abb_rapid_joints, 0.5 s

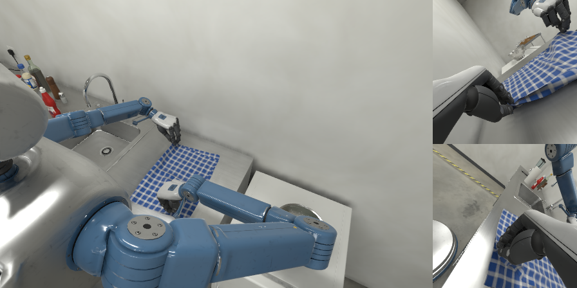R joints 56 47 -99 126 51 -40 -2, 414 -30 129, 1 1 -100, 7 100 1, 0, tips 22 58 176, 33 71 178, 10 72 177, -15 61 80, -31 59 72. L joints 53 28 -61 38 128 -75 -105, 808 210 105, -1 -43 -90, 0 90 -43, 0, tips 22 -51 178, 36 -69 178, 12 -71 179, -14 -61 79, -31 -59 72. Torso joints 636. Camera -10 -437 1149, 63 29 -72, 45 -89 3
T_ROB_R: MoveAbsJ [56.1,46.9,-98.8,125.7,50.9,-40.5,-1.7], vmax, fine, tool0;
T_ROB_R: g_MoveTo 0.0;
T_ROB_R: Set_thumb [21.9,58.0,176.3];
T_ROB_R: Set_index [32.8,71.1,177.7];
T_ROB_R: Set_middle [10.1,71.7,176.8];
T_ROB_R: Set_ring [-14.6,60.9,79.7];
T_ROB_R: Set_little [-31.0,59.3,72.4];
T_ROB_L: MoveAbsJ [52.9,27.6,-61.3,37.9,127.9,-75.4,-104.8], vmax, fine, tool0;
T_ROB_L: g_MoveTo 0.0;
T_ROB_L: Set_thumb [22.3,-51.2,177.9];
T_ROB_L: Set_index [35.6,-69.1,177.8];
T_ROB_L: Set_middle [11.9,-71.2,178.7];
T_ROB_L: Set_ring [-14.1,-61.2,79.2];
T_ROB_L: Set_little [-31.1,-59.2,71.9];
Set_torso [636.2];

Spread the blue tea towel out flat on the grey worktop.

T_ROB_R: MoveAbsJ [56.7,49.1,-100.7,124.0,52.4,-37.1,-4.4], vmax, fine, tool0;
T_ROB_R: g_MoveTo 0.5;
T_ROB_R: Set_thumb [25.7,91.0,161.4];
T_ROB_R: Set_index [28.9,56.0,171.0];
T_ROB_R: Set_middle [7.0,57.9,168.8];
T_ROB_R: Set_ring [-15.0,61.5,79.4];
T_ROB_R: Set_little [-30.1,58.6,72.4];
T_ROB_L: MoveAbsJ [52.9,27.6,-61.3,37.8,127.9,-75.5,-104.8], vmax, fine, tool0;
T_ROB_L: Set_thumb [25.1,-89.9,161.9];
T_ROB_L: Set_index [28.2,-53.6,171.2];
T_ROB_L: Set_middle [6.9,-54.7,169.5];
T_ROB_L: Set_ring [-14.3,-61.6,78.9];
T_ROB_L: Set_little [-30.4,-58.9,72.3];
